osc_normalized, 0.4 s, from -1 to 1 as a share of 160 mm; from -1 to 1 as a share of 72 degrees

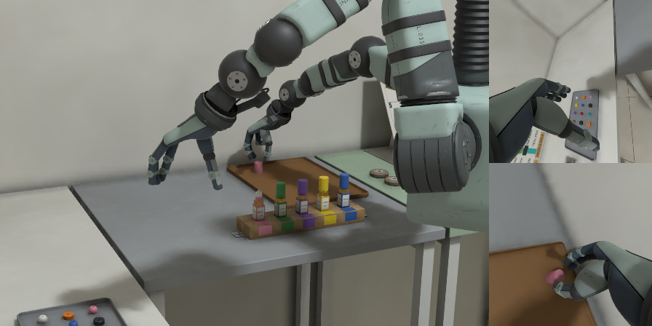R 635 -533 850, -1 0 -100, 96 -28 -1, 31, tips 13 18 104, 20 61 105, 5 61 105, -8 34 55. L 433 287 1054, 0 0 -100, -100 0 0, 81, tips 13 10 103, 18 -89 104, 3 -89 105, -11 -90 102. Base. Camera -109 1373 1444, 36 -89 -29, -92 -38 0

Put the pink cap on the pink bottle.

[0.000, -0.004, -0.098, -0.005, 0.003, -0.002, 0.41, -0.002, 0.034, 0.000, 0.000, -0.034, 0.000, 0.000, -0.028, 0.000, 0.000, 0.000, 0.000, 0.000, 0.000, 0.000, 0.000, 0.000, 0.000, -1.00, 0.000, 0.000, 0.000, 0.000, 0.000, 0.000, 0.000, 0.000, 0.000, 0.000, 0.000, 0.000, 0.000, 0.000, 0.000]
